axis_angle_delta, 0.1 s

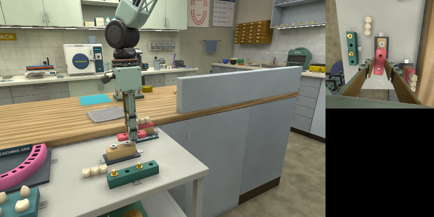R 640 461 104, -1 -2 -100, 99 -13 -1, 40. Camera -17 657 408, 85 -43 -31, -45 -89 -1

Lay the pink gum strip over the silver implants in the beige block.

position: 0.6 3.4 -0.5; rotation: 0.19 -0.06 0.98 6.1; gripper: 3.4
